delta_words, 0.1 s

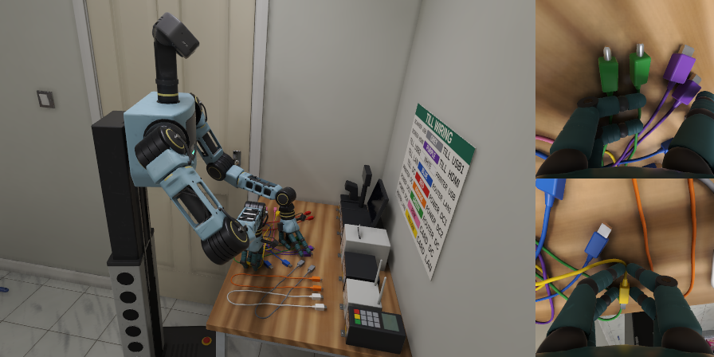R -10 781 963, 0 100 0, -32 0 -95, 0, tips 19 -6 133, 19 10 133, -19 14 131, -19 -16 131. L 141 808 1103, 15 97 -21, 56 -26 -79, 61, tips 18 92 115, 19 15 108, -19 15 109, -19 92 115. Base. Camera 798, 2 41 91, 100 -6 0

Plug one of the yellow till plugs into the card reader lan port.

R right 1 tipaway 0t500527482i500461472m500464477r500536478 L down 2 tipaway 0 open 4t500500499i500495507m500498502r500500500 B500500500
